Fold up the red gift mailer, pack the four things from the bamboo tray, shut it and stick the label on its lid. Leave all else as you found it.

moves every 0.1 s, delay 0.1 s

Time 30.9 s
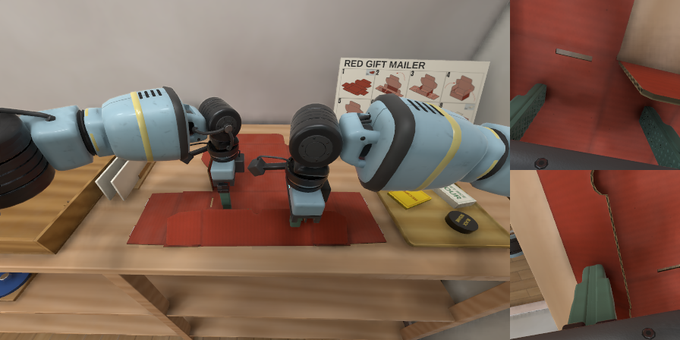C541 R521593312500600500500500600000e595540292 L482601341500600500499500600099e420536296 E501541

R499518507
R499517506
hold
hold
hold
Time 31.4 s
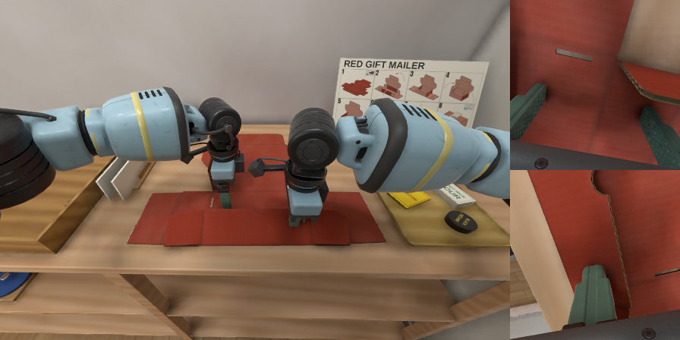C541 R521594313500600501500499600000e595541292 L482601341500600500499500600099e420536296 E501541

hold
R498514503
hold
R498514502
hold
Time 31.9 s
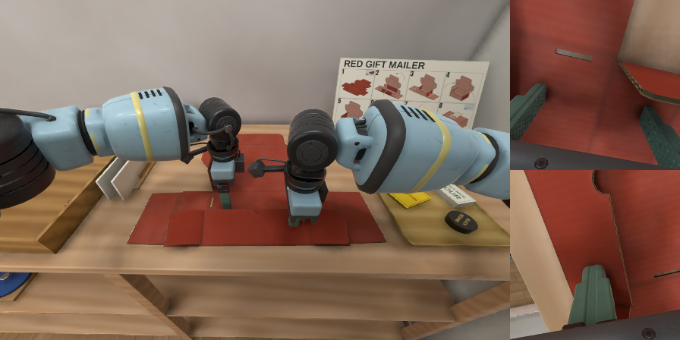C541 R521595313500600502500498600000e595541292 L482601341500600500499500600099e420536296 E501541

hold
hold
hold
hold
hold
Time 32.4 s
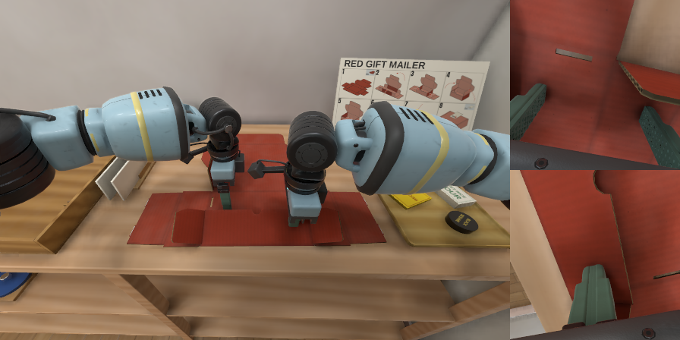C541 R521596313501600502500498600000e595541292 L482600341500600500499500600099e420536296 E501541

hold
hold
hold
hold
hold
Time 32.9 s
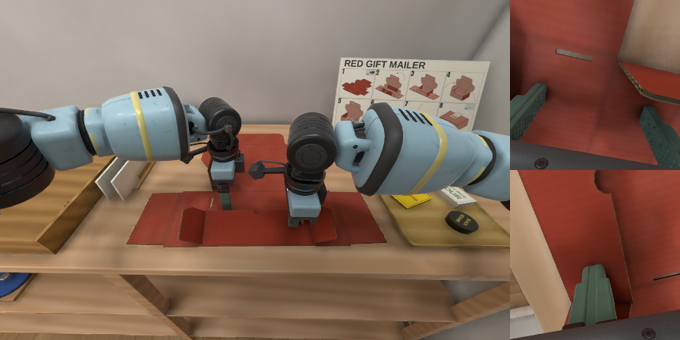C541 R521596313500600502500498600000e595542292 L482600340500600500499500600099e420536296 E501541

hold
hold
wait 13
R499505498
R499496494
R498486489e501489499
